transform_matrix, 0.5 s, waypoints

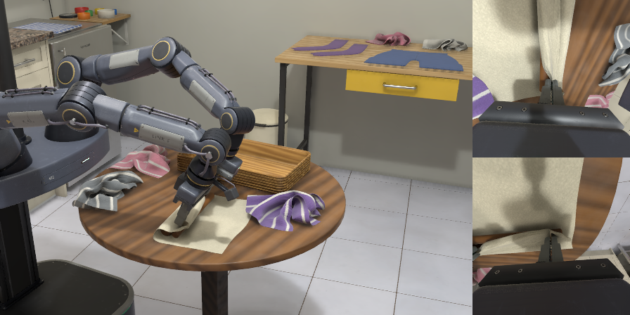R 594 -85 43, -41 -4 -91, 10 -99 0, 2. L 567 84 47, -41 -4 -91, -91 -10 41, 2. Camera 1275 -1134 731, -42 82 -39, 89 45 0
right matrix: 0.907 0.102 -0.409 0.594 0.095 -0.995 -0.039 -0.085 -0.411 -0.004 -0.912 0.043; gripper: 0.002
left matrix: 0.106 -0.908 -0.406 0.567 -0.994 -0.097 -0.041 0.084 -0.002 0.408 -0.913 0.047; gripper: 0.002

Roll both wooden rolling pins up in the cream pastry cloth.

right matrix: 0.901 0.103 -0.422 0.597 0.092 -0.995 -0.046 -0.086 -0.425 0.003 -0.905 0.034; gripper: 0.001
left matrix: 0.104 -0.904 -0.415 0.570 -0.995 -0.097 -0.037 0.085 -0.007 0.417 -0.909 0.040; gripper: 0.001
